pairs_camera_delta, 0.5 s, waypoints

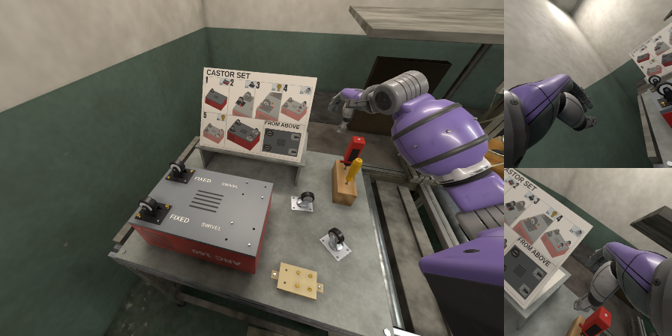R 271 -159 610, -8 45 89, -1 -89 45, 75, tips 15 2 124, 24 92 126, 6 91 125, -10 40 66. L -500 159 321, -7 0 100, 7 100 0, 18, tips 15 -30 125, 21 -64 125, 4 -63 126, -12 -63 122. Base. Head -15 45. Camera 646, 0 -71 -71

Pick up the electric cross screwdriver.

R: position x=+113 y=+24 z=+67 rotation rx=-18.0 ry=+11.9 rz=+9.4 grip=+1 thumb thumb_x=+0 thumb_y=+0 thumb_z=+0 index index_x=+0 index_y=-1 index_z=+0 middle middle_x=+0 middle_y=+0 middle_z=+0 ring ring_x=+0 ring_y=+0 ring_z=+1 | L: position x=+0 y=+0 z=+0 thumb thumb_x=+0 thumb_y=+0 thumb_z=+0 ring ring_x=+0 ring_y=+0 ring_z=+0 | base forward=+0 left=+0 turn_left=+0.0
